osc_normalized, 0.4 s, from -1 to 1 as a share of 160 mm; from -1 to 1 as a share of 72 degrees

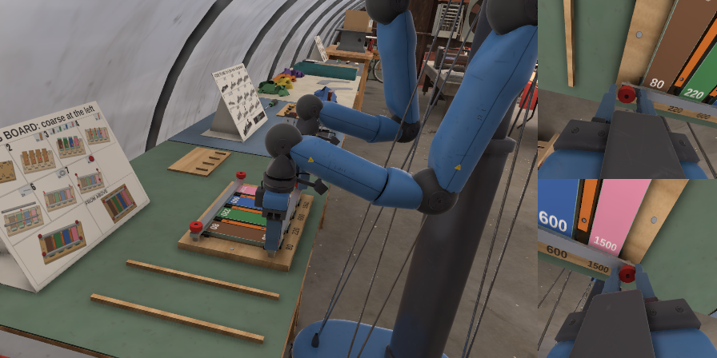R 261 -216 62, 0 0 -100, 8 -100 0, 28. L 436 79 62, 0 1 -100, -43 -90 -1, 38. Base. Camera 713 822 530, -30 -87 -38, -95 29 9

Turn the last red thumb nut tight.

[0.000, 0.000, 0.000, -0.004, 0.006, -0.657, 0.56, 0.001, -0.005, 0.000, -0.002, -0.003, 0.663, 0.19, 0.000, 0.000, 0.000]
